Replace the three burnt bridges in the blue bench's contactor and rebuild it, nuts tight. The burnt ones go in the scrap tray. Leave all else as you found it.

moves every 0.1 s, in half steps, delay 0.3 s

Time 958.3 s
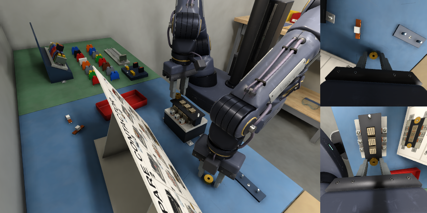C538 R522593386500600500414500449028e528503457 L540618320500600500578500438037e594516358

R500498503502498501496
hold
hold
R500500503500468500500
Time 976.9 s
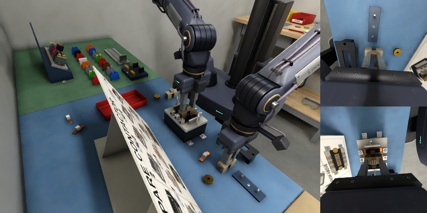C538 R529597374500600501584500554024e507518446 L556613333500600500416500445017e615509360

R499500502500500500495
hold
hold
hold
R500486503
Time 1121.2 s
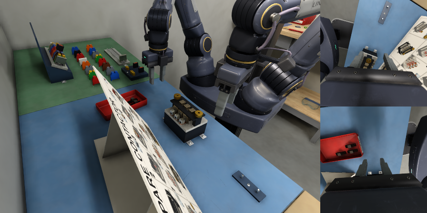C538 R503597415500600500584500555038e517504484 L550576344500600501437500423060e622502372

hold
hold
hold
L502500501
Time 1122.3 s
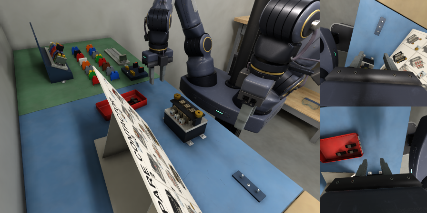C538 R503597415500600500584500555038e517504484 L557576335500600500436500423060e625502372

done
